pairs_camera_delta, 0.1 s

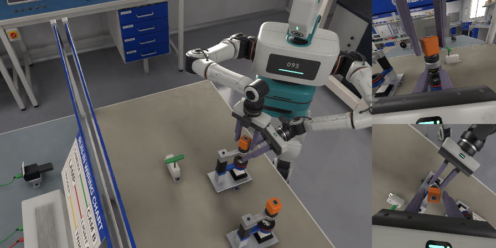R 227 70 1195, -1 69 73, 76 48 -44, 58. L 227 124 1251, -89 45 -7, -39 -67 63, 29. Base. Camera 1135, 1 -69 -73

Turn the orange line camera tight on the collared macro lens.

R: position x=+0 y=+0 z=+0 grip=-40 | L: position x=+0 y=+0 z=+0 rotation rx=+0.0 ry=+0.0 rz=-0.1 grip=-29 | base forward=+0 left=+0 turn_left=+0.0
